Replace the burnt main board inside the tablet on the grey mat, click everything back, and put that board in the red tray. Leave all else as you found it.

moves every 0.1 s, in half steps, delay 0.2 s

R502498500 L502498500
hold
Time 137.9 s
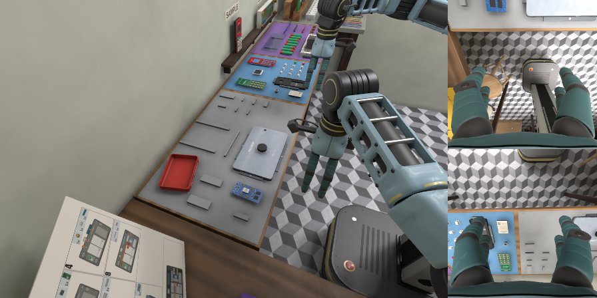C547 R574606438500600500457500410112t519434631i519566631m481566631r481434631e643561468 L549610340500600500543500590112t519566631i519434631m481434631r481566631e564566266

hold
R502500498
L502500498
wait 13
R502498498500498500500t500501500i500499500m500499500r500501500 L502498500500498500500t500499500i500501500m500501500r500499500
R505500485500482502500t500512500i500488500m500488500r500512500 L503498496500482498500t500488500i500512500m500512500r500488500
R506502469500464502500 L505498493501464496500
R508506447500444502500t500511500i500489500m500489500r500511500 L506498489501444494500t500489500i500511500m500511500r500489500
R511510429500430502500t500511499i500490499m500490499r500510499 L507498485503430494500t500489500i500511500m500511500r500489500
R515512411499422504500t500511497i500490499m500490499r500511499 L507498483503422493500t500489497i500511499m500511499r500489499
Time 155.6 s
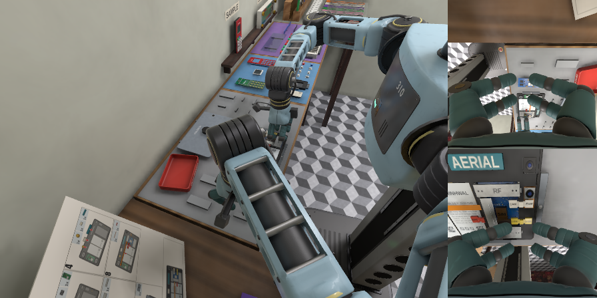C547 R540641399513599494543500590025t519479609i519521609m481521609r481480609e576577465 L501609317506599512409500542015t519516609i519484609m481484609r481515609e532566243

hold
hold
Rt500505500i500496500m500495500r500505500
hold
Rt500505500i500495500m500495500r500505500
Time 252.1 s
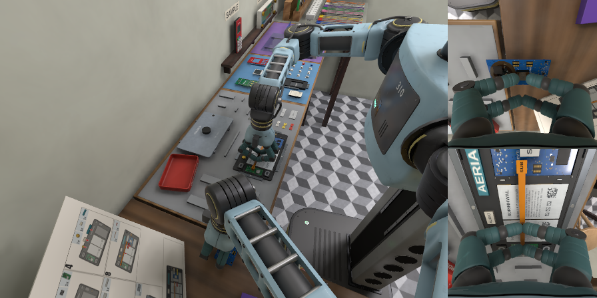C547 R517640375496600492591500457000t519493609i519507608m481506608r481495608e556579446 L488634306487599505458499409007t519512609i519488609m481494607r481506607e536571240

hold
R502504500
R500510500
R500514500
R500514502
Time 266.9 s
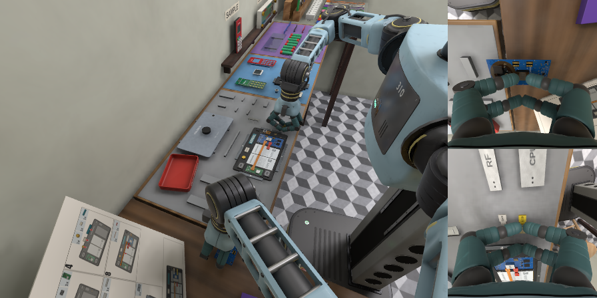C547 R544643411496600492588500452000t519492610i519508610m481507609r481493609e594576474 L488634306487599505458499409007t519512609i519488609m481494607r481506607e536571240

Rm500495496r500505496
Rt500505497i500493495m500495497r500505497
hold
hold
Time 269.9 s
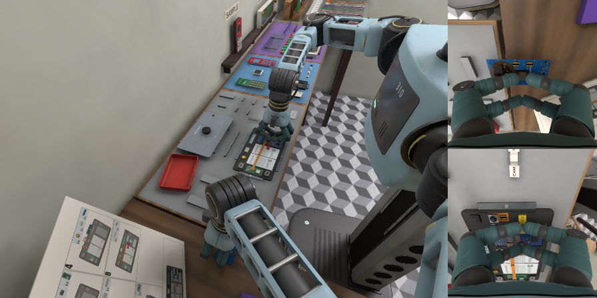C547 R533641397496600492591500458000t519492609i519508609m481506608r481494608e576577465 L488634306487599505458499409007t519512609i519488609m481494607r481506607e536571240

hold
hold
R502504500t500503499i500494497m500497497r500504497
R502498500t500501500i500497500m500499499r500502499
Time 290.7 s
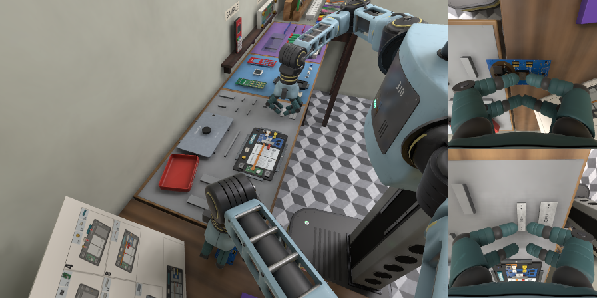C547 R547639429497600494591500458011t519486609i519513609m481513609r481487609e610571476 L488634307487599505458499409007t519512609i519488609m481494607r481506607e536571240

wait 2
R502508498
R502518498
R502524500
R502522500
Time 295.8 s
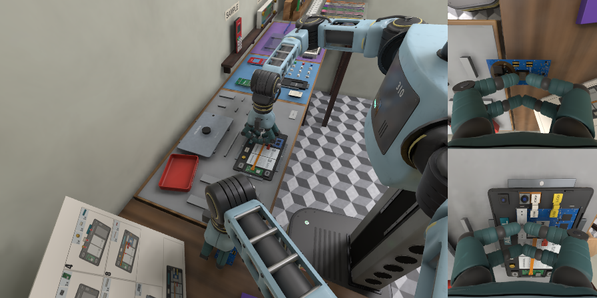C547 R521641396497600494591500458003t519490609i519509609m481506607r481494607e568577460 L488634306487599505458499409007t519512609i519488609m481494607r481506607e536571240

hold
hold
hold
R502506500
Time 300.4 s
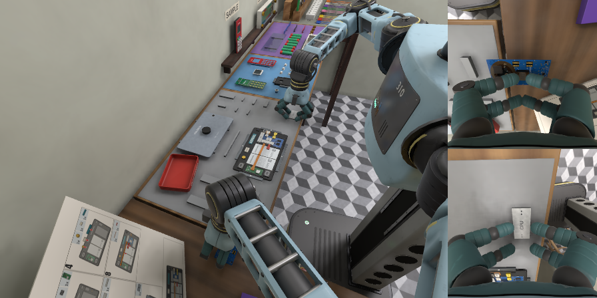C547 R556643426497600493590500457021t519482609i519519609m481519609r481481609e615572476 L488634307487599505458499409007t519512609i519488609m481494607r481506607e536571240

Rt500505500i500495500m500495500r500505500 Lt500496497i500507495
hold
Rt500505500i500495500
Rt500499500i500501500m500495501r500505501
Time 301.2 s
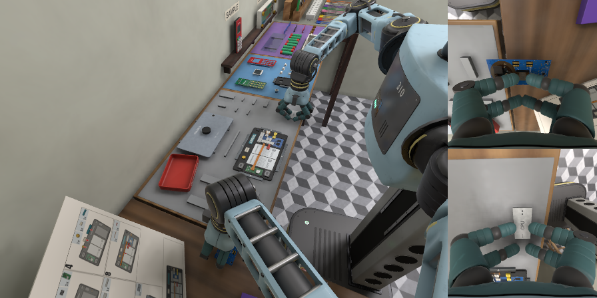C547 R556643426497600493590500457015t519484609i519516609m481511609r481489609e615572476 L488634307487599505458499409007t519512609i519488609m481494607r481506607e536571240

Rm500495500r500505500
Rt500502499i500498499m500499499r500501499
Rt500504498i500495498m500497497r500503497
hold
Ri500495498
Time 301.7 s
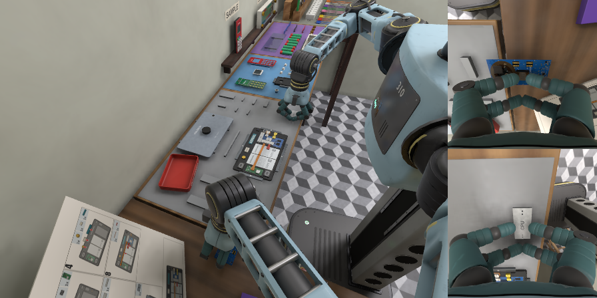C547 R556643425497600493590500457013t519485608i519515608m481507609r481493609e615572476 L488634307487599505458499409007t519512609i519488609m481494607r481506607e536571240

Rt500503498m500496497r500504497
Rt500504498i500494497
Rm500495497r500505497
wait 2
R502494500i500493496
R500486498
R492476486
R484470468
R467470439e415500496
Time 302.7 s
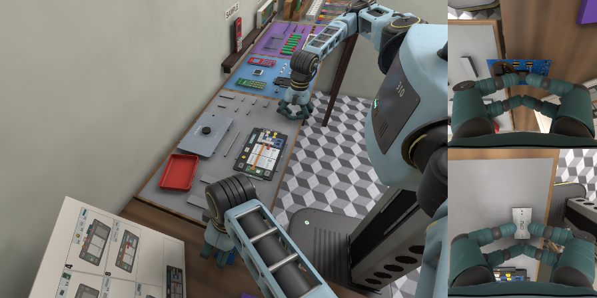C547 R556642425497600493590500457013t519485609i519515609m481506608r481494608e615572476 L488634307487599505458499409007t519512609i519488609m481494607r481506607e536571240

R453472412
R441480391
R435486378500498500500
R434494376
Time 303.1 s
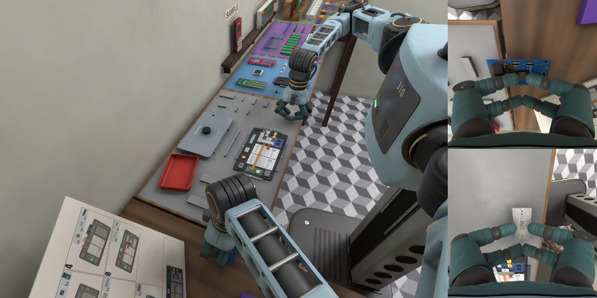C547 R550638416497600494590500457013t519485609i519514609m481506608r481494608e599573475 L488634307487599505458499409007t519512609i519488609m481494607r481506607e536571240

R437498380
R448506397
R460510419
R475514451
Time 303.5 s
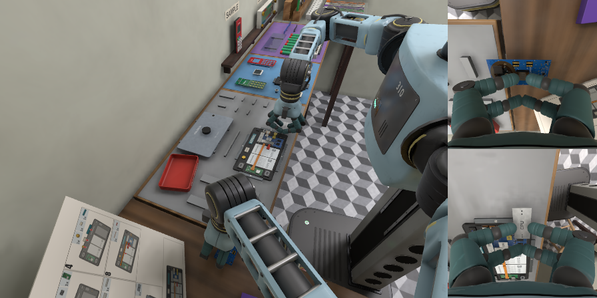C547 R540637397498600494591499458013t519485609i519514609m481506608r481494608e576576466 L488634306487599505458499409007t519512609i519488609m481494607r481506607e536571240

R488514475
R497512493
R502510498
hold
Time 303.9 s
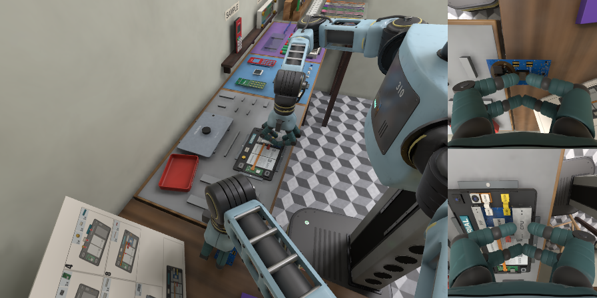C547 R535639389498600494591499458013t519485609i519514609m481506608r481494608e570578461 L488634306487599505458499409007t519512609i519488609m481494607r481506607e536571240

hold
hold
hold
hold
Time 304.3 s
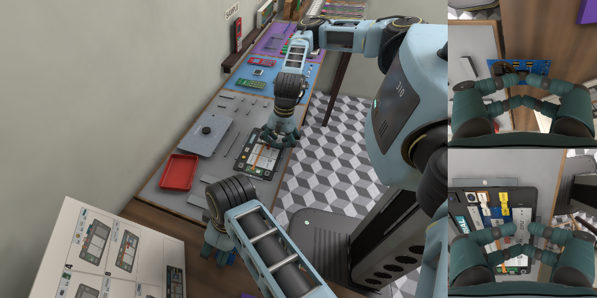C547 R535640389497600493591500458013t519485609i519514609m481506608r481494608e570579461 L488634306487599505458499409007t519512609i519488609m481494607r481506607e536571240

hold
hold
R504498503
hold
hold
R502500500
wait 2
R500504502
R500510502
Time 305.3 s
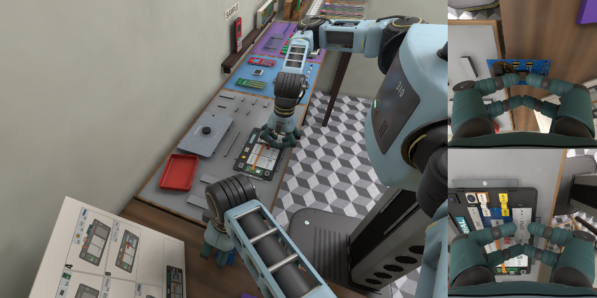C547 R536640389497600493591500458013t519485609i519514609m481506608r481494608e570578461 L488634306487599505458499409007t519512609i519488609m481494607r481506607e536571240

R500514502
R500518500
R502520500e498504498
R502522500e498504498
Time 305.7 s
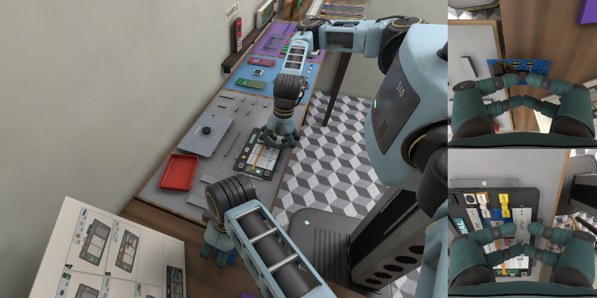C547 R535641389497600493591500458013t519485609i519514609m481506608r481494608e570579461 L488634306487599505458499409007t519512609i519488609m481494607r481506607e536571240

R502522500
hold
hold
hold
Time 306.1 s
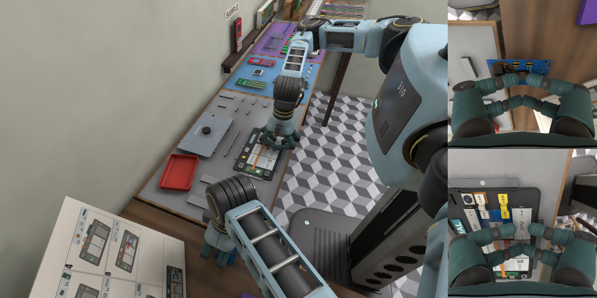C547 R535642389497600494591500458013t519485607i519515607m481506608r481494608e570579460 L488634306487599505458500409007t519512609i519488609m481494607r481506607e536571240

R504506503
R504498503i500495499m500497498r500503498
R504496503t500501500i500498500m500499499r500501499
Rt500499499i500501499m500501500r500499500
Rt500496499i500503499m500503500r500497500
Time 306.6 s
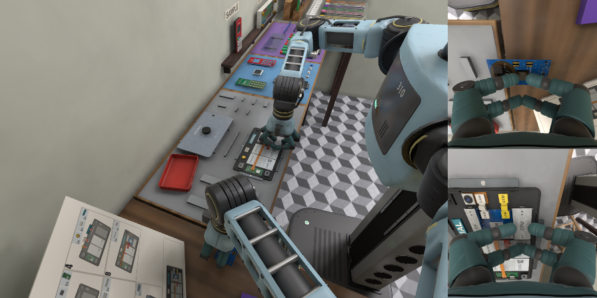C547 R535642389498600494591500458013t519485608i519515608m481506608r481494608e570579460 L488635306487599505458500409007t519512609i519488609m481494607r481506607e536571240

Rt500495500i500504500m500504500r500496500
Rt500498501i500502501m500510500r500490500
Rt500500501m500510500r500490500
Rt500501501i500500501
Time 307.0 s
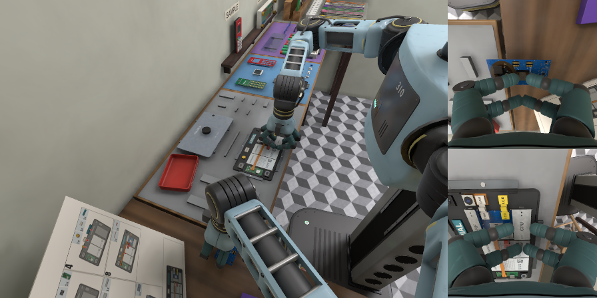C547 R535642389497600493591500458020t519481607i519518607m481511608r481489608e570579461 L488634306487599505458499409007t519512609i519488609m481494607r481506607e536571240

Rt500500501i500501501m500504500r500496500
R502500500i500501501
Rm500501501
hold
hold
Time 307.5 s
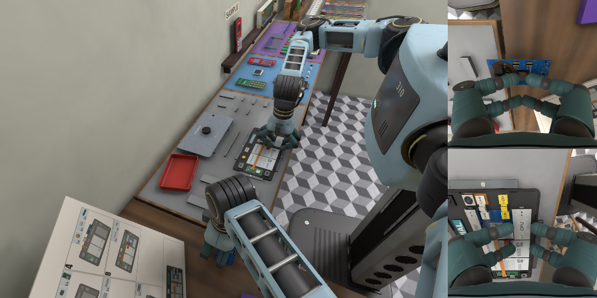C547 R535642389497600493591500458021t519482609i519518609m481519609r481482609e570579461 L488634306487599505458499409007t519512609i519488609m481494607r481506607e536571240

R502492500
R500482502t500494501i500506501m500506500r500494501
R487472504t500491503i500509503m500508502r500491503
R468464508
R438464515
R410466522
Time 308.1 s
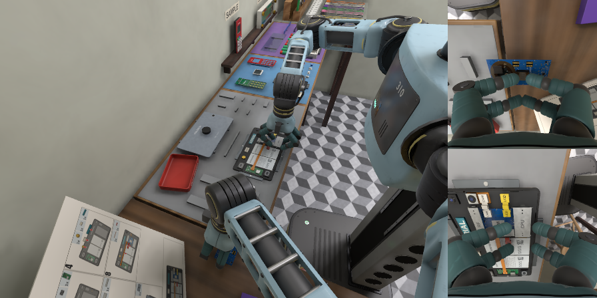C547 R534639389497600493591500458033t519475610i519524610m481524610r481476610e570577461 L488634306487599505458499409007t519512609i519488609m481494607r481506607e536571240

R385472527
R372478531502500500500
R365482534
R364486534
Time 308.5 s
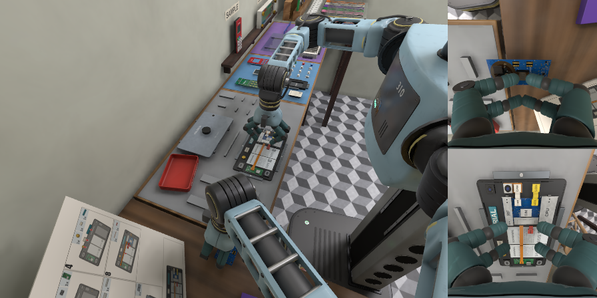C547 R520634392498600493591499458038t519473611i519527611m481526611r481473611e565575457 L488634306487599505458499409007t519512609i519488609m481494607r481506607e536571240

R361490535
R362492533502500502500
R364496534
R372498531
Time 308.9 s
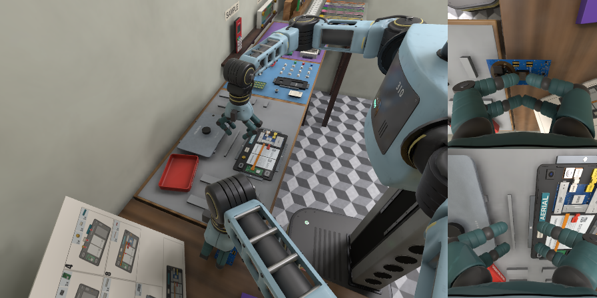C547 R498632398499600494591498458038t519473611i519527611m481527611r481473611e557574448 L488634306487599505458499409007t519512609i519488609m481494607r481506607e536571240

R391502527
R416504523
R448502515
hold
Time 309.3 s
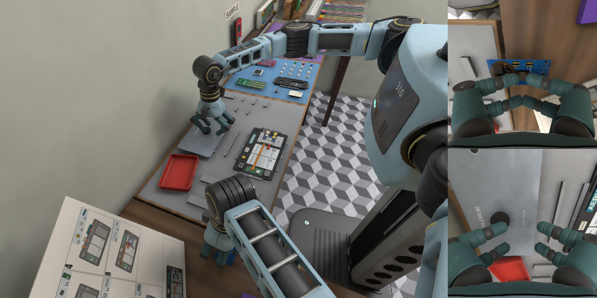C547 R478632402499600494591498458038t519473611i519527611m481527611r481473611e549573434 L488634306487599505458499409007t519512609i519488609m481494607r481506607e536571239

R491500504
hold
R502500502
hold
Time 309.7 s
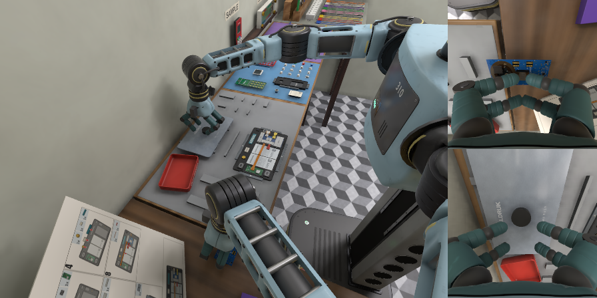C547 R473632403498600495591499458038t519473611i519527611m481527611r481473611e547573430 L488634306487599505458499409007t519512609i519488609m481494607r481506607e536571239

hold
R504508501502500500500
R504518501
R504524501
R502526502
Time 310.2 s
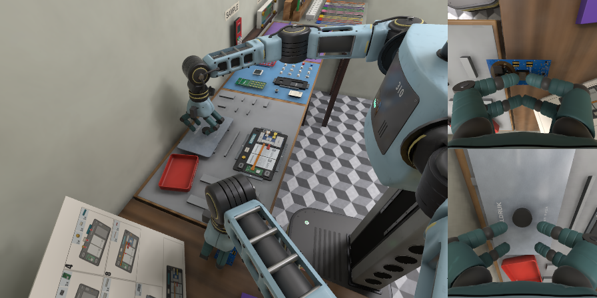C547 R473634404498600495591500458038t519473611i519527611m481527611r481473611e547574430 L488634306487599505458499409007t519512609i519488609m481494607r481506607e536571239

R502522502
R504520503
R504514501
R504510501t500502498i500498498m500498498r500502498
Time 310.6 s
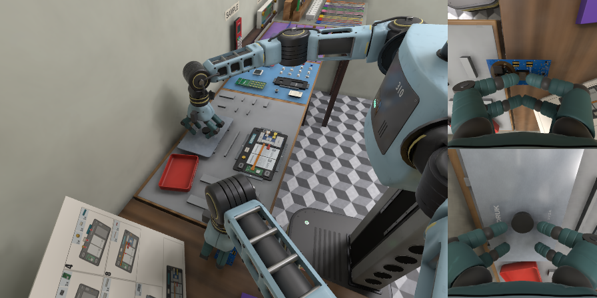C547 R473637404498600496591500458038t519473611i519527611m481527611r481473611e547575429 L488634306487599505458499409007t519512609i519488609m481494607r481506607e536571239

R504508501t500502499i500497499m500497499r500503499
R502506500t500502498i500497498m500498498r500503498
R502506500t500501500i500500499m500501500r500500499
R502506500t500502499i500497499m500497499r500503499
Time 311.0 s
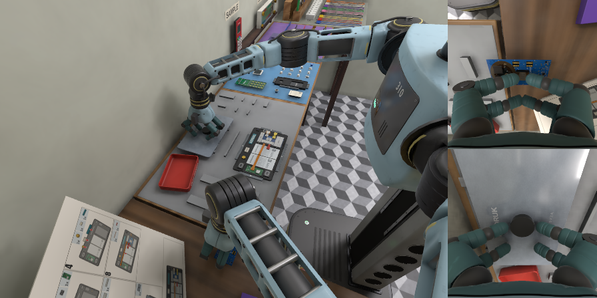C547 R473639404498600496591500458034t519475610i519525610m481525610r481475610e547576429 L488634306487599505458499409007t519512609i519488609m481494607r481506607e536571239

Rt500502499i500498499m500498499r500502499
R504504501t500502499i500496498m500496498r500504498
Rt500505497i500492496m500492496r500508496
Rt500507496i500489494m500489494r500511494
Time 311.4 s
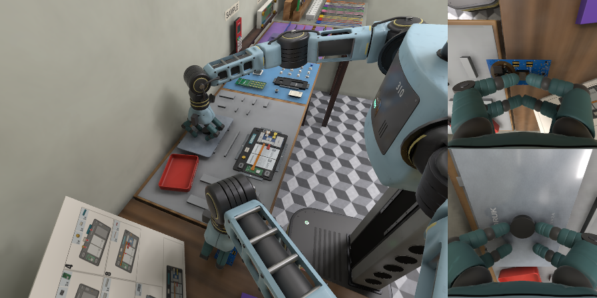C547 R473640404498600496591500458030t519477609i519523609m481523609r481477609e547576428 L488634306487599505458499409007t519512609i519488609m481494607r481506607e536571239

Ri500490495
Rt500507498i500490496m500494498r500506498
Rt500505499i500493498m500501502r500499502
Rt500503500i500496499m500505503r500495503
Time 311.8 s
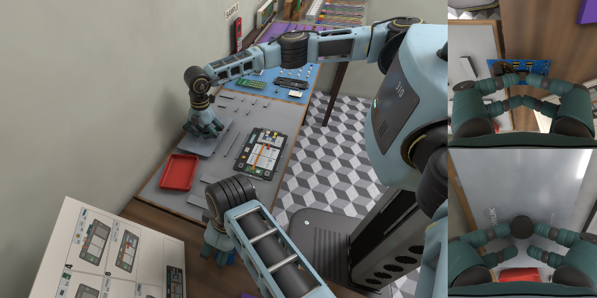C547 R473640404498600496591500458026t519478608i519521608m481513604r481487604e547576428 L488634306487599505458499409007t519512609i519488609m481494607r481506607e536571240

Rt500503499i500495498m500504502r500496502
Rt500504498i500493497m500501500r500499500
Ri500492496m500498499r500502499
R504496501t500506497i500491495m500496498r500504498 L496494509500498500500
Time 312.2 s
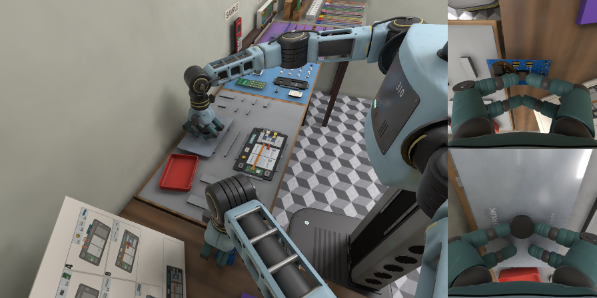C547 R473640404498600496591500458026t519479608i519521608m481516606r481484606e547576428 L488634306487599505458499409007t519512609i519488609m481494607r481506607e536571240

R504486501t500507497i500490495m500496498r500504498 L487484526500494500500
R511476498 L472476552500490500500
R524466490t500504498i500493497m500502501r500498501 L456474581500488500500
R549466479t500502499i500495498m500505503r500495503 L442478603500486500500
R578470464 L433482620500486500500
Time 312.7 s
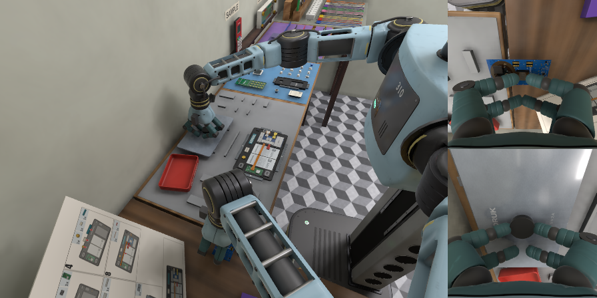C547 R474638403498600496591500458026t519479608i519521608m481512604r481488604e548575430 L485632311487599505461500408007t519512609i519488609m481494607r481506607e530572244

R605478452t500503498i500494497m500502501r500498501 L429488629500484502500
R623484442t500504498i500493496m500499499r500501499 L428492633502484502500
R632490437t500505498i500492496m500497499r500503499e532494557 L426494633502484502500
R634496434t500506497i500491495m500497498r500503498 L426498633502486502500
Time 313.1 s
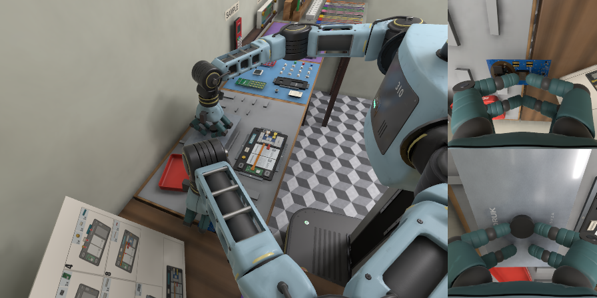C547 R485634398497600496591501458027t519478608i519521609m481516607r481484607e553574441 L474630329488599504468500405007t519512609i519488609m481494607r481506607e516574262

R632502435i500490494m500497498r500503498 L427502631502486502500
R628506436t500506497i500489494m500497498r500503498 L429508627499486504500
R614514446m500498499r500502499 L436512612499486504500
R594520454 L448518592501486504500
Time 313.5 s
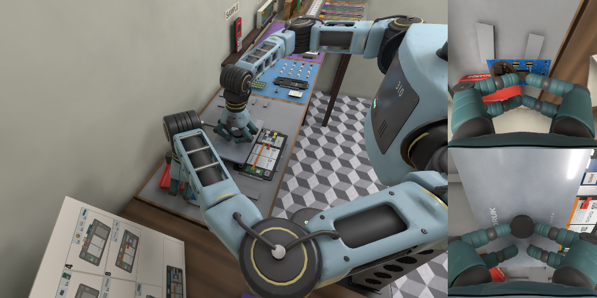C547 R505633387496600496591502458026t519479608i519521608m481513605r481487605e557574448 L462630349488599503476500403007t519512609i519488609m481494607r481506607e508575285

R565524469 L466518563
R538522481 L481512535502494502500
R518518491i500491495m500501501r500499501
Rt500503498i500494497m500504502r500496502 L498500502500498502500
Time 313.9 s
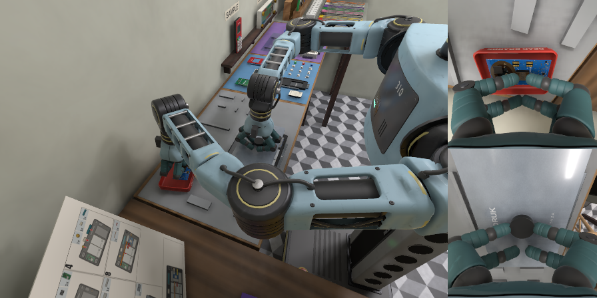C547 R519636381497600496591501458026t519479608i519521608m481512604r481488604e558576449 L454633364487599502483500401007t519512609i519488609m481494607r481506607e508576302

R502504498t500502499i500496498m500505503r500495503
hold
Rt500503499
hold
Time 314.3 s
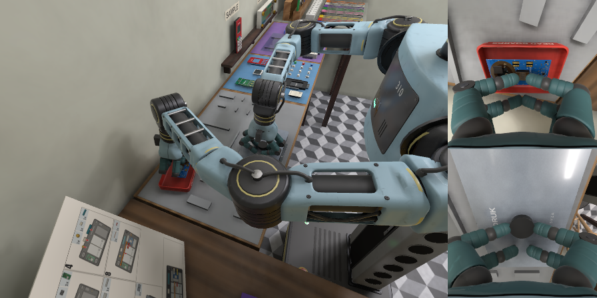C547 R520638380498600496591500458027t519478609i519521609m481515606r481485606e558577449 L454633365487599502484500401007t519512609i519488609m481494607r481506607e508576303

hold
hold
hold
R500498498 L502500498
L503500496
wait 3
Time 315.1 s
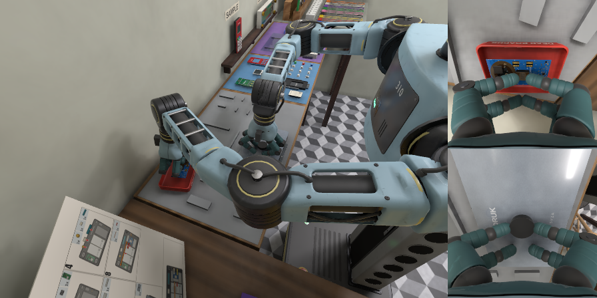C547 R520638380498600496591500458027t519478609i519521609m481516607r481483607e558577449 L453633365486599502484500401007t519512609i519488609m481494607r481506607e508576303

hold
R502508498
R502514498
R500520498
R500520500
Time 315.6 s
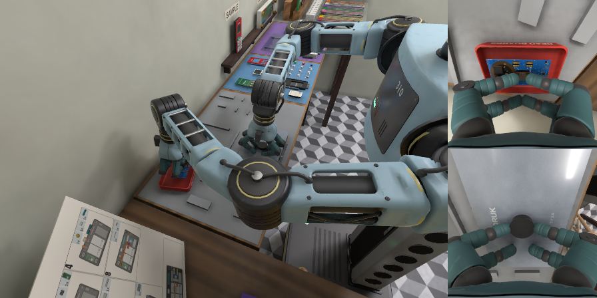C547 R520639380498600496591500458027t519478609i519521609m481516607r481483607e558577449 L454633364486599502484500401007t519512609i519488609m481494607r481506607e508576303

R502520500
R502524500i500494498
Rt500504499i500493498m500499499r500501499
R502522500t500505499i500493498m500498499r500502499
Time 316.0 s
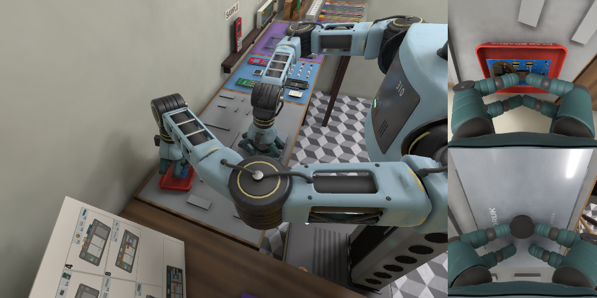C547 R520641380498600496591501458027t519478607i519521607m481516607r481483607e558578448 L454633364486599502484500401007t519512609i519488609m481494607r481506607e508576303

Ri500492498m500497498r500503498
Rt500506498i500491497m500496498r500504498
Rt500507498i500490497r500504498
hold
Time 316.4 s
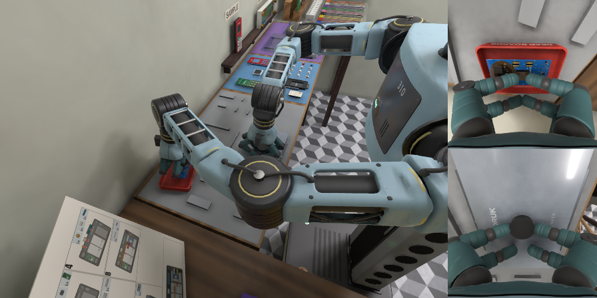C547 R520641380497600497591501458026t519478607i519521607m481514605r481486605e557578448 L454633364486599502484500401007t519512609i519488609m481494607r481506607e508576303

R502514500t500503499i500495499m500500499r500500499 L498506500
R502506498t500499500i500501500m500501501r500498501 L496520499
R502500498t500498500m500503501r500496501 L494530499
R502498500t500497501i500503501m500505501r500494501 L496532499
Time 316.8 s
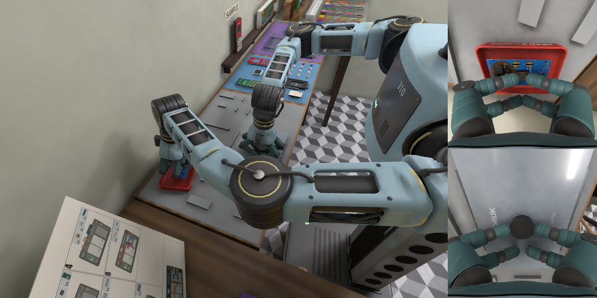C547 R520641380498600497591501458027t519478607i519521607m481513604r481488604e557578448 L454634364486599502484500401007t519512609i519488609m481494607r481506607e508576303

Rt500495504i500505504m500510504r500490504 L498528500502502500500
R502496500498500500500t500494506i500506506m500511505r500490505 L502522500
R502494498t500493506i500507506m500509505r500491505 L502516498
R502494500t500493505i500507505m500506503 L502512498500500500500
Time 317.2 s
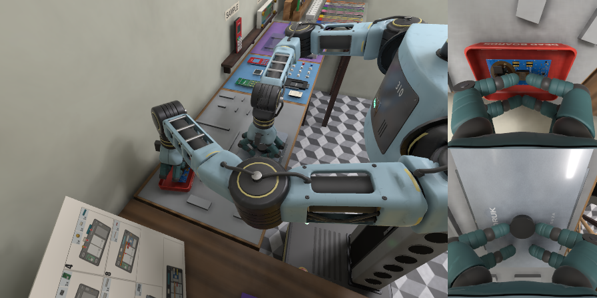C547 R520640380498600496591500458032t518476609i519525609m481521608r481479608e558578448 L453639364486599502483500401007t519512609i519488609m481494607r481506607e509578304

R502492500t500493504i500506505
R502486500m500502501r500498501
R502484500 Lt500498499i500504497m500502499r500498499
Rt500501500i500498500m500499500r500501500 Lt500501500i500501500m500501500r500501500
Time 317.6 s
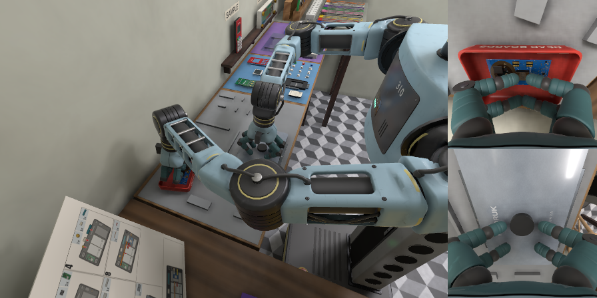C547 R520639380498600496591500458045t519469614i519530614m481526611r481474611e558577448 L453641364487599502483500401007t519512609i519488609m481494607r481506607e509579304

Rt500506497i500491496m500494497r500506497 Lt500502500i500498500m500498500r500502500
Rt500504496i500496496m500501500r500499500 Lt500504500i500495500m500496500r500504500
Rt500503499i500497499m500498500r500502500 Lt500502500i500497500m500493500r500506500
Rt500500499i500501499m500503502r500497502 Lm500493501r500506501
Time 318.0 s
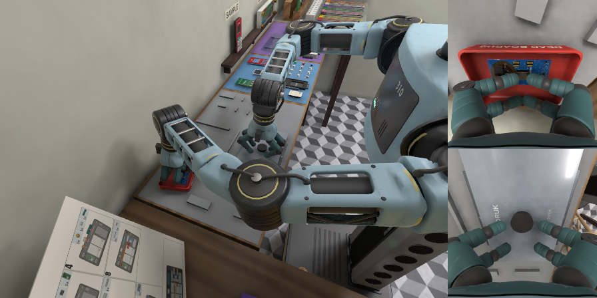C547 R520637380498600496591500458037t519473613i519526613m481524610r481476610e558576448 L453641364487599502483500401011t519514609i519487609m481492608r481508608e509579304

Lr500505501
hold
hold
Rm500501500r500499500
